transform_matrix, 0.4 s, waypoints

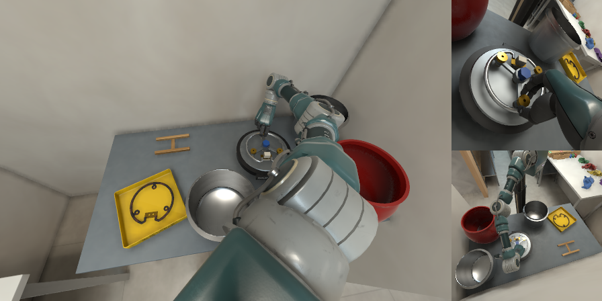R 314 -581 109, 1 0 -100, -32 95 0, 19, tips 16 30 124, 24 65 125, 6 64 125, -10 43 56, -22 42 51. Base. Head -48 56. Camera 98 -59 734, 37 -41 -83, -74 -67 0
matrix: -0.947 -0.322 0.006 0.314 -0.322 0.947 -0.002 -0.581 -0.005 -0.003 -1.000 0.109; gripper: 0.019; thumb: 0.016 0.030 0.124; index: 0.024 0.065 0.125; middle: 0.006 0.064 0.125; ring: -0.010 0.043 0.056; little: -0.022 0.042 0.051
base: 0.000 0.000 0.000
head: -0.838 0.976

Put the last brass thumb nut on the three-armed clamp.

matrix: -0.947 -0.322 0.006 0.316 -0.322 0.947 -0.001 -0.578 -0.005 -0.003 -1.000 0.104; gripper: 0.005; thumb: 0.017 0.042 0.121; index: 0.023 0.056 0.123; middle: 0.006 0.061 0.124; ring: -0.011 0.042 0.056; little: -0.021 0.041 0.052
head: -0.837 0.976
